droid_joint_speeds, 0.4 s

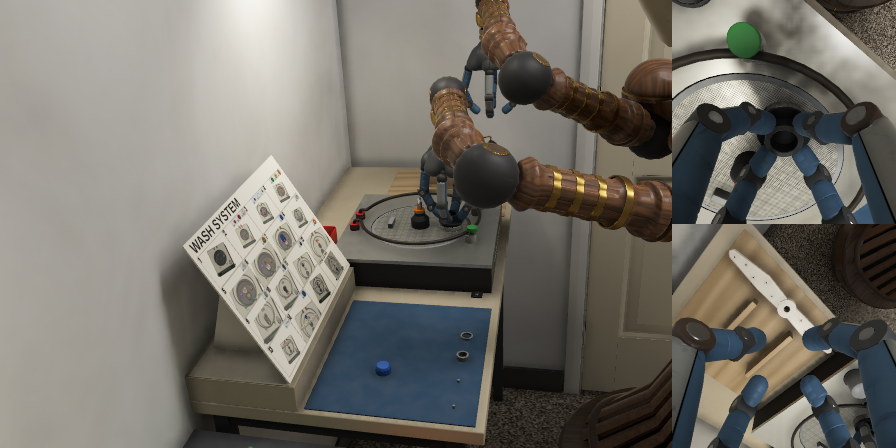R joints -42 116 60 118 53 101 9, 462 -401 1107, 0 0 -100, 9 100 0, 55, tips 0 -37 179, 37 0 179, 0 38 179, -37 0 179. L joints 23 109 -82 107 110 -92 70, 565 -38 967, 0 0 -100, -96 27 0, 30, tips 0 26 178, 25 1 178, 0 -24 177, -24 1 178. Torso joints 98. Camera 507 1494 1679, 19 -88 -43, -98 -17 -10

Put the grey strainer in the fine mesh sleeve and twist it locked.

[0.00, 0.00, 0.00, 0.00, 0.00, 0.00, 0.00, 0.72, 0.000, 0.000, 0.000, 0.000, 0.000, 0.000, 0.000, 0.000, 0.000, 0.000, 0.000, 0.000, 0.00, -0.02, -0.01, 0.02, -0.02, 0.01, 0.01, 0.92, 0.000, 0.000, 0.000, 0.000, 0.000, 0.000, 0.000, 0.000, 0.000, 0.000, 0.000, 0.000, 0.000]
